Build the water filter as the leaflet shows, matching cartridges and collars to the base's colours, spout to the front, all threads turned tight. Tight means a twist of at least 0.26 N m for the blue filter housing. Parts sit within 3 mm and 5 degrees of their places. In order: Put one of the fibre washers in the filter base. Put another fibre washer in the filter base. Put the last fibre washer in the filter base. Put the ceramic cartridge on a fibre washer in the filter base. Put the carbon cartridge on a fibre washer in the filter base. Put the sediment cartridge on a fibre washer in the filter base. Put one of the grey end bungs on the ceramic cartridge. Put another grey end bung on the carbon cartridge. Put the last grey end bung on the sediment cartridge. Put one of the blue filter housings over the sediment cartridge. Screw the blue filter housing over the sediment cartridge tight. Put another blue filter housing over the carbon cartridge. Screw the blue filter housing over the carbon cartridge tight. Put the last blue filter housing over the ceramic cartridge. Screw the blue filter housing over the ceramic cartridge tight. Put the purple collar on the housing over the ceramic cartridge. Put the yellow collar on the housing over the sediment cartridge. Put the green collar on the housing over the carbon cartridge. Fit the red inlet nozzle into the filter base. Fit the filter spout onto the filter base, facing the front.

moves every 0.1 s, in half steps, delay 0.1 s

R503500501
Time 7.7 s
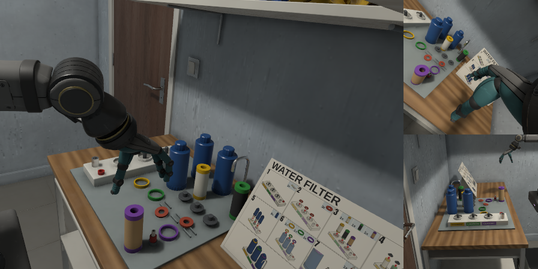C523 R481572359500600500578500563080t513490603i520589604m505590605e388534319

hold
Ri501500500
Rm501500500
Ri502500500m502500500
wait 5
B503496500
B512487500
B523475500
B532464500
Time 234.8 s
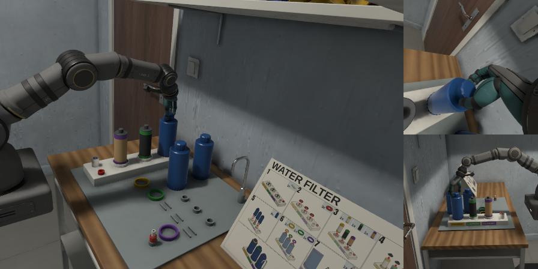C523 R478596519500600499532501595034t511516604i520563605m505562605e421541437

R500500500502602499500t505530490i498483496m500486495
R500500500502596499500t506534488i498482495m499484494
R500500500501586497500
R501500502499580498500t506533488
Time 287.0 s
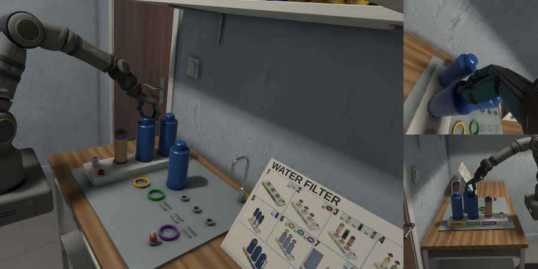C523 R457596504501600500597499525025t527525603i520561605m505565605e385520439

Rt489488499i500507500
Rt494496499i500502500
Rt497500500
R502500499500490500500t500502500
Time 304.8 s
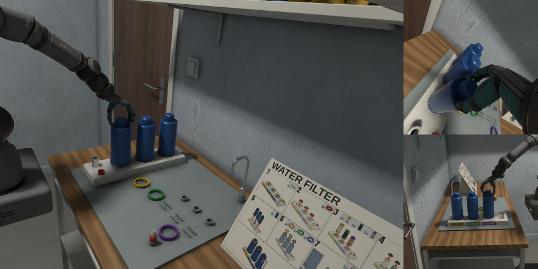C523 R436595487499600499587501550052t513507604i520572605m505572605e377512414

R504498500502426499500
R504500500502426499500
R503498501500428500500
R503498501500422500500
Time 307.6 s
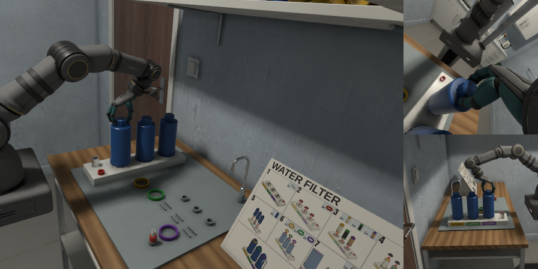C523 R437594487500600499412499452035t513516604i520563606m505564605e415536439

R499500498500548500500t502525493i498485497m500485496
R499500498502592499500t502524493m500486496
R499500498500622500500t502528491i498484496m500484495
R500500500500634500500t502525493i498486497m500486496
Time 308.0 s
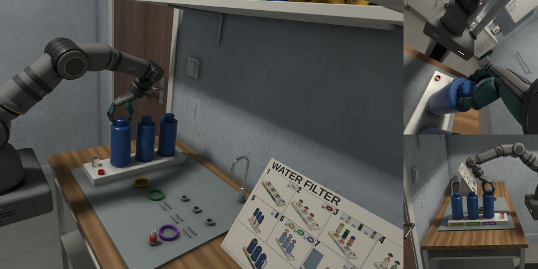C523 R437594486500600500402500483034t513516604i521563605m505564605e415534435

R500500500500636500500t502524493i498487497m500487496
R500500500500636500500
R500500500500636500500
R501500502500636500500
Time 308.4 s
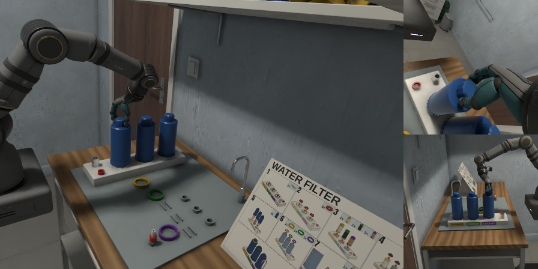C523 R437594486500600500419500559034t513516604i521562605m506563605e408523424

R501500502500636500500
R501500502500634500500
R503500501500632500500
R502500499499626498500
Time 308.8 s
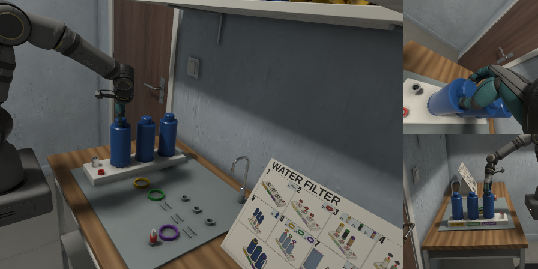C523 R437595487499600499487501599034t512515604i521562605m506563605e392514417

R502500499499610498500
R502500499500590500500t503526493i498487497
R502500499502576499500t504529491i498485496m499485496
R502500499500570500500t505532489i497483496m499483495
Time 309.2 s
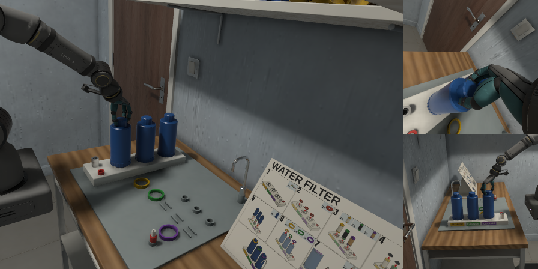C523 R437595487499600499549501587034t512516604i521562605m506564605e379512413

R502500499500570500500t505533488i497482495m499482494
R502500499498570501500
R502500499499570498500
R502500499497580499500
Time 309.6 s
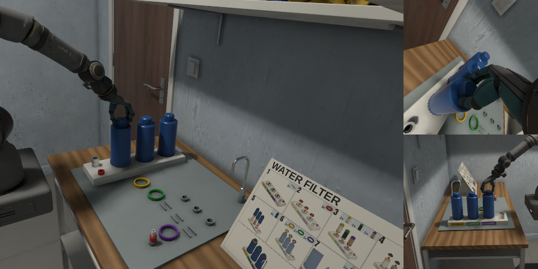C523 R436595487499600500580501560034t513517604i520562605m505564605e376512413

R502500499497600499500
R504500500497620499500
R504500500499632498500
R504500500499636498500
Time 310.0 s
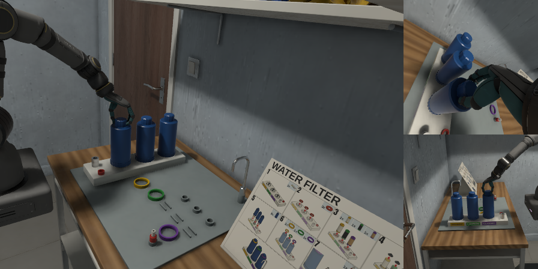C523 R437595487499600500600501504034t513517604i521563605m505564605e382513417

R504500498499638498500
R504500498497638499500
R504500498496636502500
R501500497496618502500
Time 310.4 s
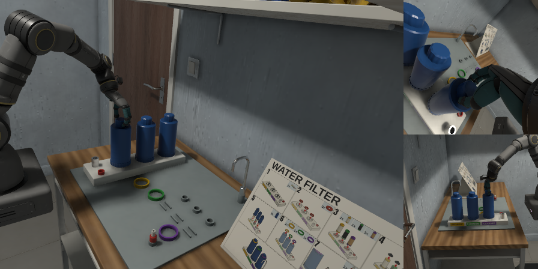C523 R437595487500600501572501430034t513517604i520562605m505563605e397520430

R501500497498576501500
R499500498499536498500t503531489i498483495m500483494
Rt502523493i498487497m500487496
R499500498500502500500t502525493i498486497
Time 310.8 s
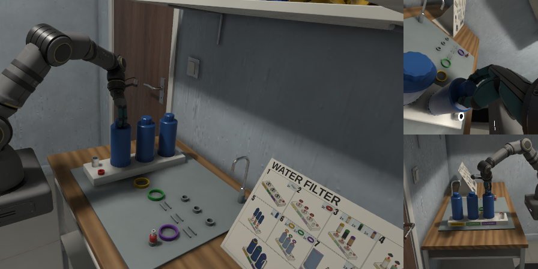C523 R437595487500600500535500406034t514516604i521562605m505563605e404527438

Rt502528491i497484496m500485495
Rt501518496i498490498m500491498
Rt500503500i500498500m500498500
Rt500499500i500501500m500501500
R500500500t500499500i500502500m500502500
Rt500499500i500502500m500502500
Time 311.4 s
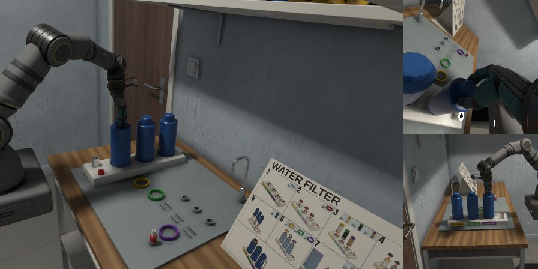C523 R437595487500600500535500406037t514514605i521563606m505564605e404527439

Rt500498500i500502500m500502500
Rt500492500i500507500m500507500
Ri499509500m500508500
Rt499495500i499506500m500505500
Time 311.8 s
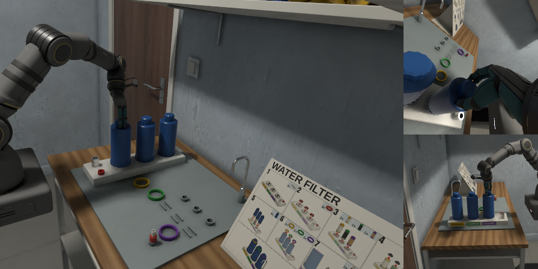C523 R437595487500600500535500406047t514510605i521569606m505569605e404527439

Ri499501500m500501500
R502498499500484500500m500499500
R502498499500442500500
R500498500500400500500e466454445
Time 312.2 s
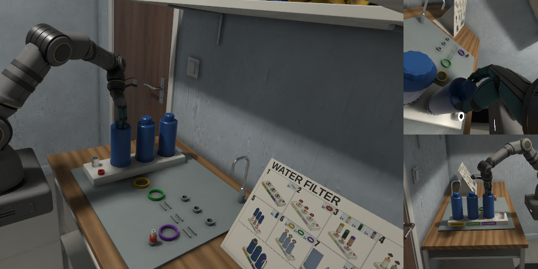C523 R437595487500600500539500408053t513506605i520572606m505572605e404527438

R499498498500374500500
R499498498500366500500
R499498498500364500500
R499498498500364500500
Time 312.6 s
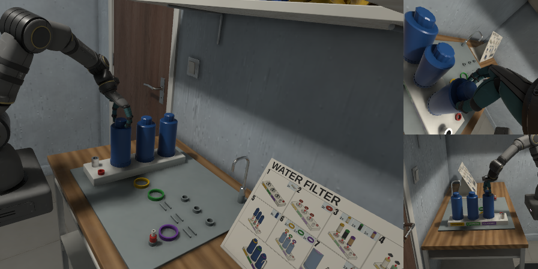C523 R437595487500600500590500457053t513506605i520572606m505572605e396518428

R499500498501364502500
R499500498501372502500
R500500500502392499500
R503498501502412499500
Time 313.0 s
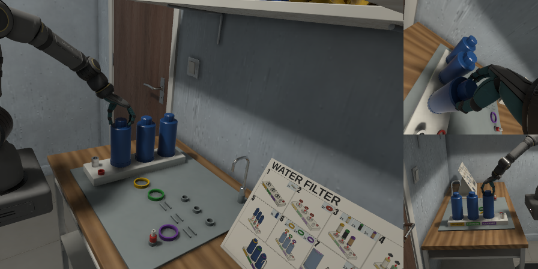C523 R436595487499600499594502534053t513506605i520572606m505572605e380512416

R503498501502424499500
R504496500502428499500
R504498498502430499500
R504498498502430499500
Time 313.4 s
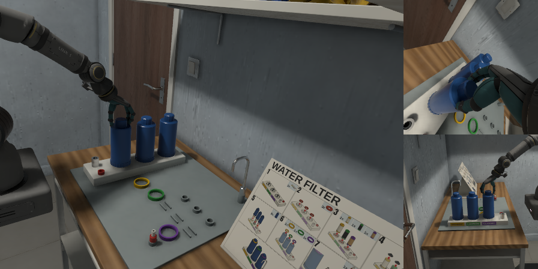C523 R436595487499600499569501572053t513506605i520572606m505572605e376512413

R503500501500430500500
R503498501500416500500
R503498501500394500500
R503498501503374501500
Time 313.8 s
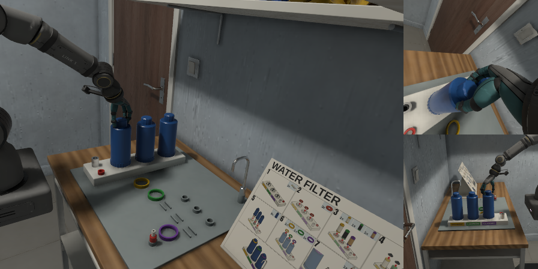C523 R437595486500600499531502595053t513506605i520572606m505572605e380512413

R503500501503366501500
R502500499503364501500
R503500497500364500500
R503500497500364500500
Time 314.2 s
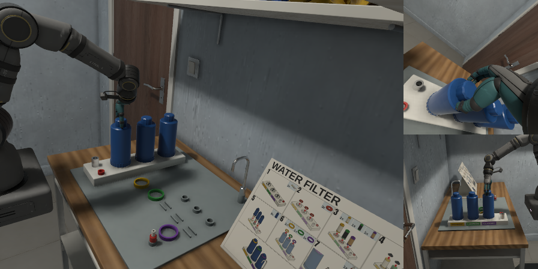C523 R437595487500600500454500589053t513506605i520572606m505572605e395515418

R504500498500364500500
R502500499501364502500
R502500499501366502500
R502500499498366501500
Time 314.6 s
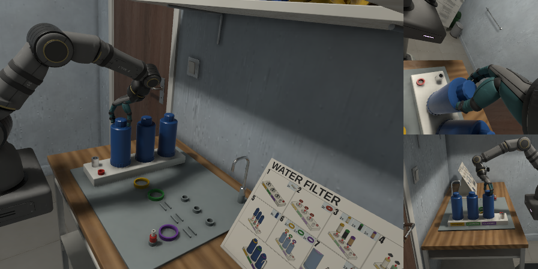C523 R437595486500600500404500527053t513506605i520572606m505572605e410525427

R502500499500366500500
R500498500498394501500
R500498500500438500500
hold
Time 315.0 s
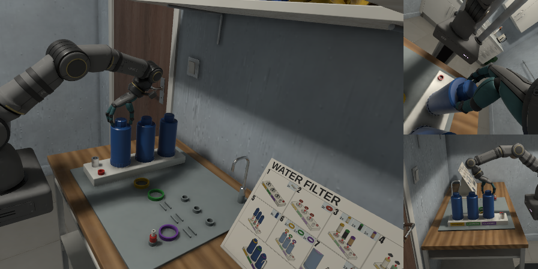C523 R437595487499600500410499457053t513506605i520572606m505572605e415535437

R500498500500494500500
R500498500t500506500i500495500m500494500
Rt500511500i500489500m500488500
Rt500511500i500489500m500488500
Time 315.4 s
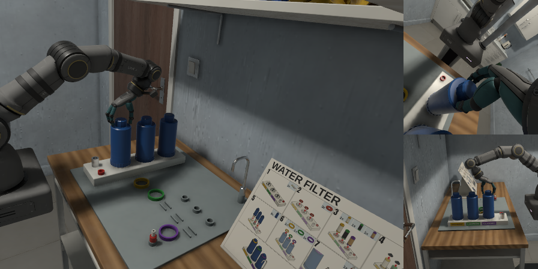C523 R437595487499600500413499451048t513509605i520569606m505569605e415536439

Rt500511500i500489500
R502500499t500505499i500497499m500497499
Rt501518496i499491498m500491497
Rt503530490i498486496m499485494
Rt502523493i498488497m500488495
R501500497500528500500t502521494m500488496
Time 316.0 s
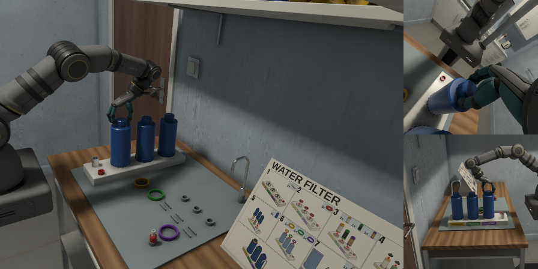C523 R437595487500600500412499452034t513516605i520563605m505563605e415536439

R501500497500572500500
R501498497500612500500t502523494
R501498497500630500500t503526492i498487497m499486496
R500498500500636500500t504529490i498485496m499485495
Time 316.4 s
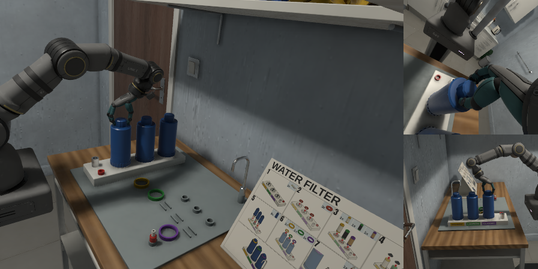C523 R437595487500600500402500482034t512516604i520562605m505563605e415533434

R500498500500636500500t505531490i498484496m499484495
R500498500500638500500
R500498500500636500500t503523494i498488498m500488497
R500500500500636500500t503522495i499490498m501490497
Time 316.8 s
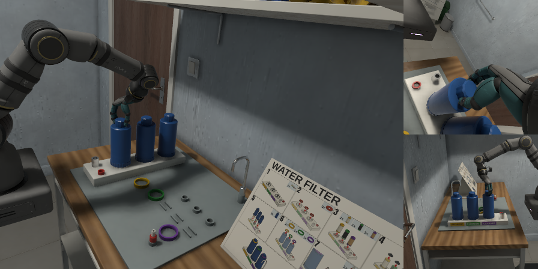C523 R437595487500600500419500559034t513516604i520562605m504562605e407522423

R500500500500636500500
R500500500500634500500
R500500500500632500500t503525493i498488497m500488496
R500500500499618498500t504530490i498485496m499485495
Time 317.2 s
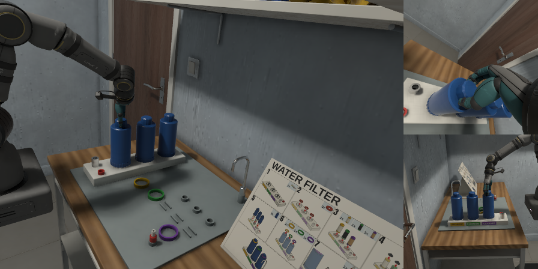C523 R437595487500600499488501599034t512515604i521562605m506563605e390514416

R500500500499598498500t505531489
R500500500499580498500m499484494
R500500500500572500500i497484496
R500500500500568500500
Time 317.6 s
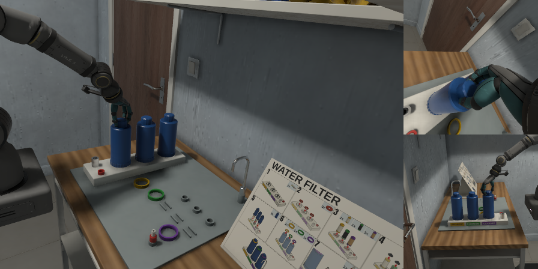C523 R437595487499600499549501587034t512517604i521563605m505563605e379512413

R501500502500568500500
R501500502499570498500
R501500502497572499500
R501500502497588499500
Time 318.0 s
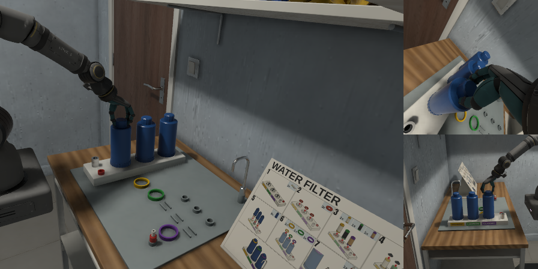C523 R437595487499600500580501560034t512517604i520563605m504563605e376512413

R503500501497610499500
R503498501499628498500
R503498501498634496500
R503498501497636499500
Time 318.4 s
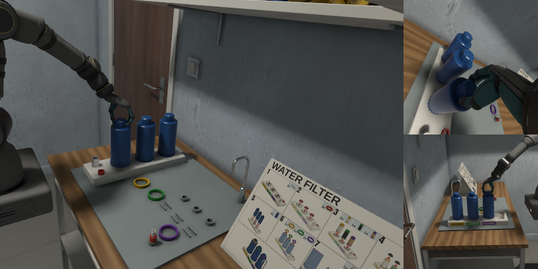C523 R437595487498600500600502504034t513517604i520563605m504563605e384513418

R503500501497636499500e589556586
R504500500497636499500
R504500498497634499500t503526492i498485497m500486496
R502500499497600499500t501511498i499494499m500494499
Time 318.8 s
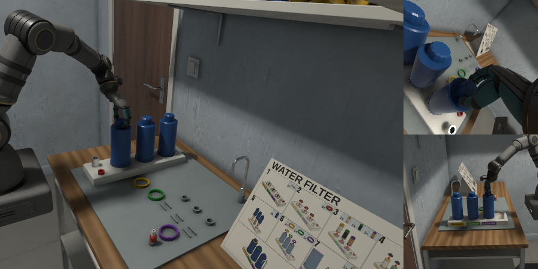C523 R437595487500600501572501430034t513517604i520563605m504563605e399521431

R502498499498556501500t500499500i500501500m500501500
Ri500501500
Rt501499500i500502500m500502500
Rt501499500i500502500m500502500
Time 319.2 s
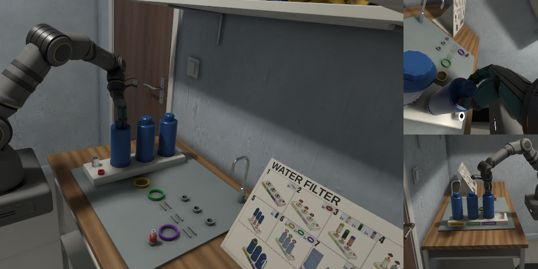C523 R437595487500600500535500406038t512514604i520564605m504565605e404527438

R502500499t501496500i500504500m500504500
Rt500490500i500508500m500508500
Rt500493500i500506500m501506500
Ri500503500m501502500
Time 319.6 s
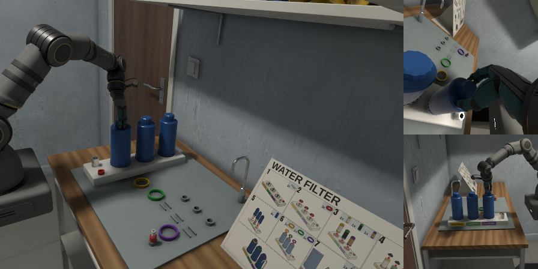C523 R437596487500600500535500406049t513509604i520571605m504571605e404527438

R502498499500498500500
R500498500500464500500m500499500
R500498500500420500500
R499498498500384500500e455446436
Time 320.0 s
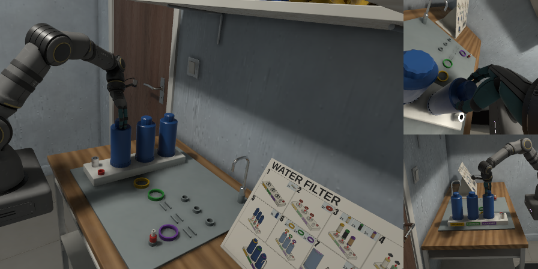C523 R437596487500600500544500410053t513506604i520572605m505572605e403527438

R499498498500368500500t500501500
R499498498500364500500
R499500498500364500500
R499500498500366500500
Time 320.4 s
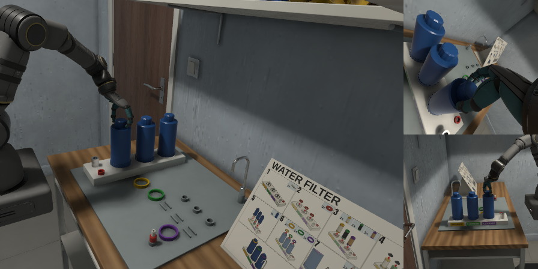C523 R437595487499600500594501467052t513507604i520572605m505572605e394517426

R499500498500366500500
R499498498500382500500
R502498499502404499500
R503498501503422501500
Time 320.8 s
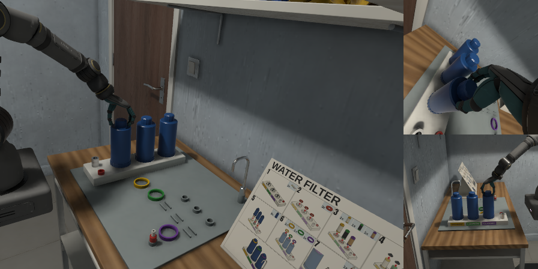C523 R436596487499600498591501541052t513507604i520572605m505572605e379512415

R503498501503428501500
R504498500502430499500
R504498500502430499500
R503498501500430500500
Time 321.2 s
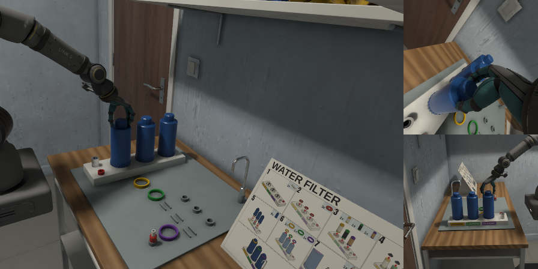C523 R436596487499600499566501575052t513507604i520572605m505572605e376512413

R503500501500426500500
R501500502500406500500
R503498501502386499500
R503498501503370501500
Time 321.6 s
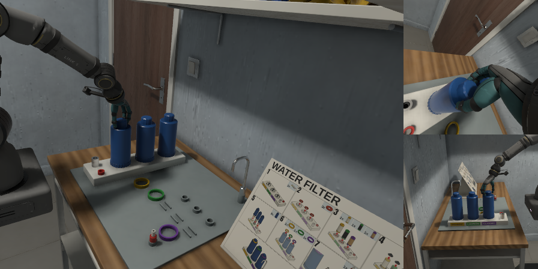C523 R437596486500600498524502597052t513507604i520572605m505572605e381512414

R504498498503364501500
R504500498503364501500
R503500497503364501500
R501500497500364500500
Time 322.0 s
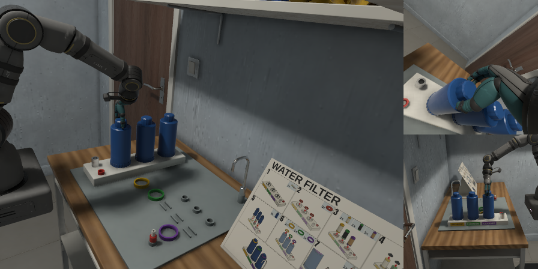C523 R437595487500600500447500585052t513507604i520572605m505572605e397516419

R501500497500364500500
R502500499500366500500
R502500499498366501500
R502500499498366501500
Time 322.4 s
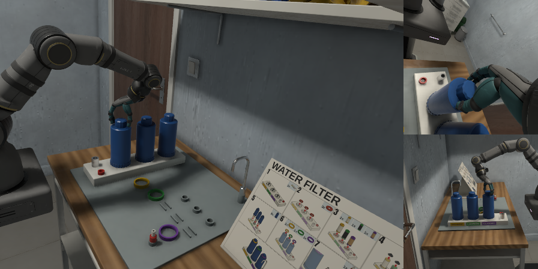C523 R437595486500600500402500520052t513507604i520572605m505572605e411526427

R502500499498372501500
R501498502500410500500
R500498500500454500500
hold
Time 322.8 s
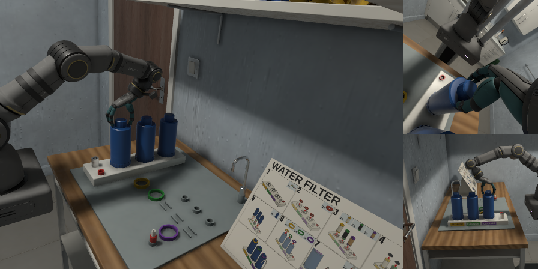C523 R437596487500600500411500454052t513507604i520572605m505572605e416536438

Rt500503500i500498500m500497500
Rt500509500i500492500m500492500
Rt500512500i500488500m500488500
Rt500512500i500488500m500488500
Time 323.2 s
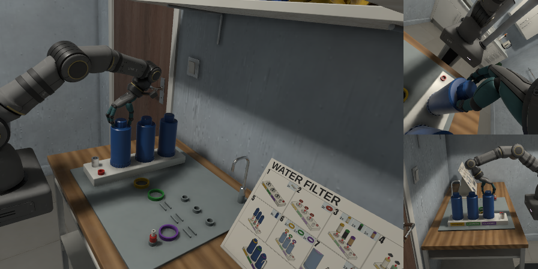C523 R437596487500600500412500452043t513512604i520568606m505567605e416536438

Rt500502500i499500500m500499500
Rt501514497i499496498m500494497
Rt502526492i498490497m500488495
Rt503532489i499485496m500484494
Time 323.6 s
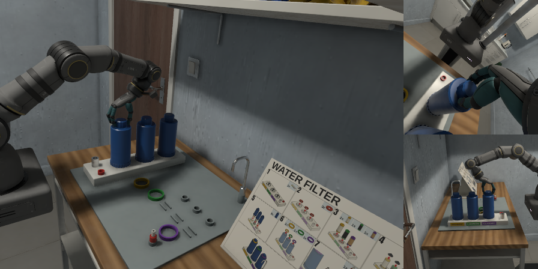C523 R437596487500600500412500452036t513516605i520564605m505564605e415536438

R500498500t502530490
Rt502532489i498483496m499481494
hold
Rt502532488
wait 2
R500500500500544500500
R500500500500590500500
